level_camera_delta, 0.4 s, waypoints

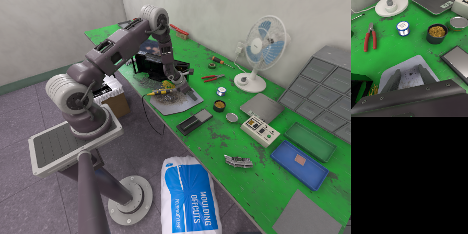R 109 605 662, 55 82 16, 27 0 -96, 56. Camera 631, 0 78 63, 100 0 0

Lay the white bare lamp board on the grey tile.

R492447490500500500501
